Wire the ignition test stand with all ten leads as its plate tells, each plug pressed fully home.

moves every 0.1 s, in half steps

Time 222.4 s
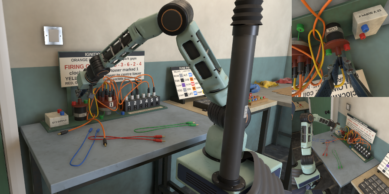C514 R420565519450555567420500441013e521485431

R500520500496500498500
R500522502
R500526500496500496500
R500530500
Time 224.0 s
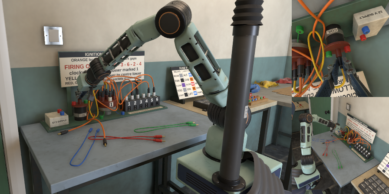C514 R420566519450554568419500441013e519486428

hold
R496502504
R496498504
hold
hold
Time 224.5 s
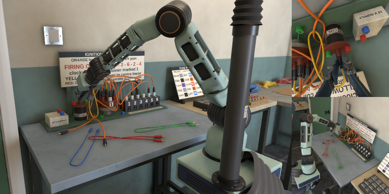C514 R420566519450554568419500441013e520486429

R500500500500500500500
hold
hold
hold
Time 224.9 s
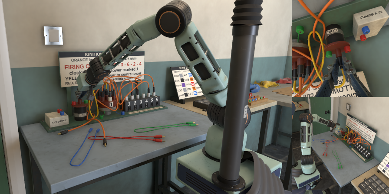C514 R420566519450554568419500441013e520486429

R500500500500500500510
R500500500500500500507
hold
hold
hold
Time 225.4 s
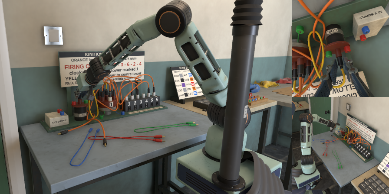C514 R420566519450554568419500441020e520486429

R507490491
R516476479500500500503
R531470460488500495500
R543474443473502488500
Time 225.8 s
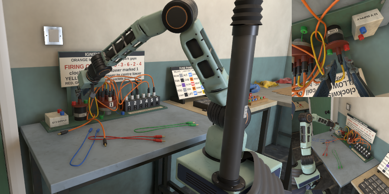C514 R424562514451557566419499441024e527482430

R547486441459504481500
R539504443452502476500
R537516443444502474500
R539520437438504469500
